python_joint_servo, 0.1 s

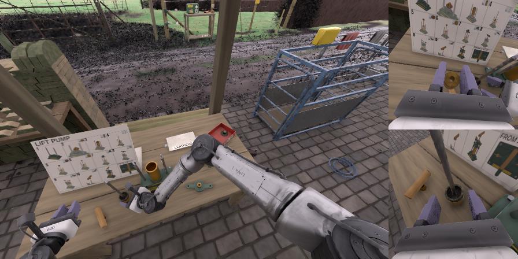R joints 73 10 -125 83 -17 -44 -61, 580 51 818, 76 49 -44, 54 -84 1, 59. L joints 76 51 -106 104 -13 -32 -79, 618 211 952, 85 -37 -37, -39 -92 0, 30. Torso joints 372. Base. Camera 219 -53 1520, 50 -45 -74, -66 -75 0
right.servo_j([1.274, 0.182, -2.185, 1.449, -0.298, -0.772, -1.057])
right.gripper.move(0.059)
left.servo_j([1.321, 0.892, -1.857, 1.815, -0.233, -0.552, -1.383])
left.gripper.move(0.030)
torso.move(0.372)
base.move(0.000, 0.000, 0.000)

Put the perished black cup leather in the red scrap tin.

right.servo_j([1.269, 0.168, -2.180, 1.417, -0.295, -0.754, -1.054])
left.gripper.move(0.027)
